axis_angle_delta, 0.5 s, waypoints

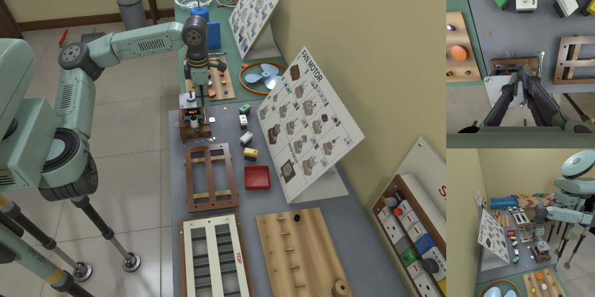R 585 312 130, 0 0 -100, -5 -100 0, 7. Base. Camera 570 -477 770, 6 66 -75, 99 -14 -4

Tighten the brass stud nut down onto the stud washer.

position: -0.4 -0.6 0.0; rotation: 0.00 0.00 -1.00 66.1; gripper: 0.5
base: 0.0 0.0 0.0
